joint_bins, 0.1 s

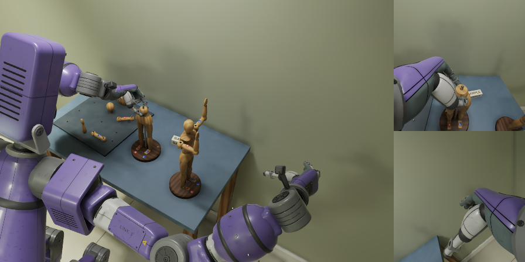R joints 130 111 -48 62 109 -80 29, 311 -695 359, 67 47 -57, 57 -82 0, 96, tips 15 -12 123, 21 106 124, 4 106 125, -13 107 122. L joints 137 16 -82 110 59 -68 115, 511 -169 226, -2 -63 -78, -100 0 2, 16, tips 15 -25 124, 15 -67 125, 7 -45 63, -10 -44 55. Torso joints 229. Base. Camera -340 -616 1094, 68 19 -71, 33 -94 6

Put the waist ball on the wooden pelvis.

127 128 129 128 128 127 128 255 128 128 128 128 128 128 128 128 128 128 128 128 130 128 126 128 129 129 129 3 127 134 130 126 122 130 128 128 128 128 128 128 127 128 128 128
